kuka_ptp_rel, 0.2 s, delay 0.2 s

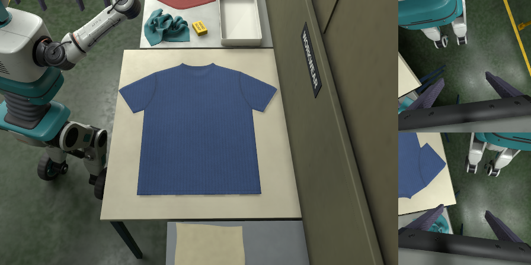R joints 120 42 -96 106 -64 98 -115, 405 -173 277, 0 0 -100, 0 100 0, 128. L joints 114 38 -84 115 117 -101 81, 351 128 276, 0 0 -100, 0 100 0, 128. Torso joints 340. Base. Camera -640 -1021 1310, 49 17 -85, 33 -94 0

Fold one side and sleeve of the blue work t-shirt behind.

R: PTP_REL {A1 -0.09, A2 -0.11, A3 -0.05, A4 -0.21, A5 -0.05, A6 -0.01, A7 -0.12}
L: PTP_REL {A1 -0.09, A2 -0.01, A3 -0.06, A4 -0.16, A5 -0.08, A6 0.00, A7 -0.17}
SET_base({forward -42.0, left 0.0, turn_left -0.03})
